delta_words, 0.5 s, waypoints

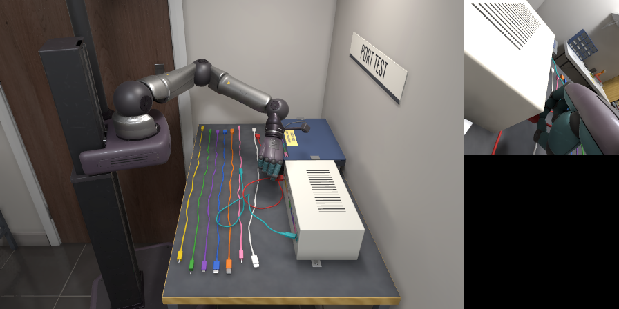R 119 657 908, -17 97 -16, -6 -17 -98, 0, tips 17 40 107, 19 53 109, 6 45 63, -10 43 56, -22 41 51. Base. Camera 710, -1 52 85, 100 1 0

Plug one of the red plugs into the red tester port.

R right 4 away 1 tipaway 0t505525480i506475478m500500499r500499500l500500500 B500500500
